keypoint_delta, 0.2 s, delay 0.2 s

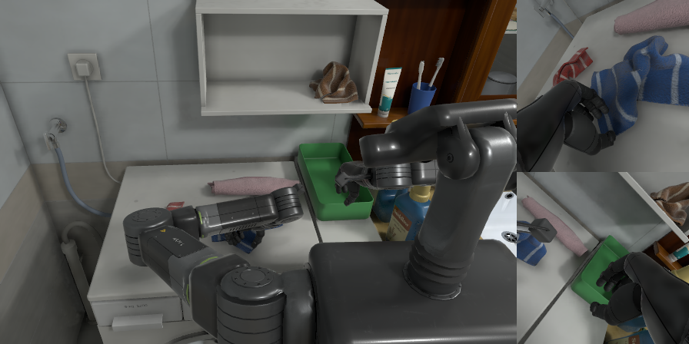R 244 623 787, -5 98 19, -24 -20 95, 26, tips 15 27 125, 21 67 126, 4 67 125, -12 68 122, -28 70 109. L -6 761 754, -4 100 3, 83 5 -55, 29, tips 15 -25 124, 21 -69 125, 4 -69 125, -13 -69 122, -28 -71 109. Base. Camera 786, 2 58 82, 100 -3 0

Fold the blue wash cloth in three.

R500500500499499504501501495t500500500i500501500m500501500r500500500l501500500 L500509500503501497496501502t500500500i500500499m500500500r500500500l500499500 B500500500
